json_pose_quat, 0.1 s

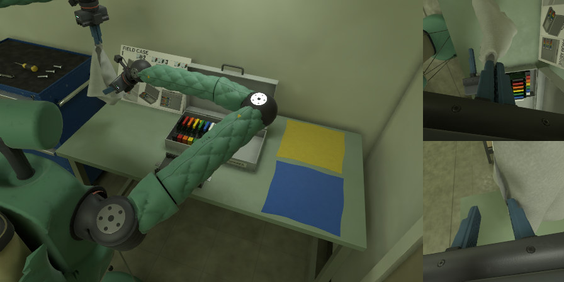R 616 148 1136, -3 82 -57, 100 3 0, 39. L 664 186 1324, 0 -1 -100, 93 -37 0, 2. Base. Camera -252 -603 1835, 70 22 -68, 33 -94 3
{"right": {"position": [0.616, 0.148, 1.136], "rotation": [0.334, -0.616, -0.637, -0.321], "gripper": 0.039}, "left": {"position": [0.664, 0.186, 1.324], "rotation": [0.002, 0.829, 0.559, -0.004], "gripper": 0.002}, "base": [0.000, 0.000, 0.000]}

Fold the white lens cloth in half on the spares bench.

{"right": {"position": [0.616, 0.156, 1.133], "rotation": [0.332, -0.617, -0.638, -0.320]}, "left": {"gripper": 0.005}}
